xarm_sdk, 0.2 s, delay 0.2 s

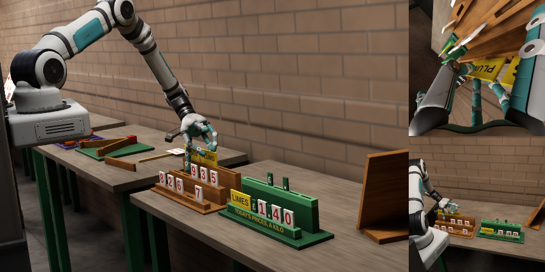R 579 169 142, 15 -69 -70, 98 19 2, 20, tips 0 -18 146, 113 -37 129, 11 15 146, -10 14 146, -113 -37 129. Base. Camera -36 -1618 585, 32 93 -20, 94 -34 -9
arm.set_servo_cartesian([579.1, 169.0, 142.0, 178.3, 45.2, 99.7])
arm.set_gripper_position(108)
arm.move_thumb(0.0, -18.5, 146.3)
arm.move_index(112.5, -36.6, 129.4)
arm.move_middle(10.5, 14.6, 146.5)
arm.move_ring(-10.3, 14.3, 146.2)
arm.move_little(-112.9, -36.6, 128.9)
base.move(0.0, 0.0, 0.0)

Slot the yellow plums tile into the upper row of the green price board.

arm.set_servo_cartesian([579.7, 169.2, 139.9, 178.2, 45.0, 99.8])
arm.set_gripper_position(110)
arm.move_thumb(0.0, -18.9, 146.5)
arm.move_index(113.4, -36.6, 129.0)
arm.move_middle(10.8, 14.5, 147.2)
arm.move_ring(-10.7, 15.0, 146.6)
arm.move_little(-113.0, -36.6, 128.8)
base.move(-0.1, -0.2, 0.0)
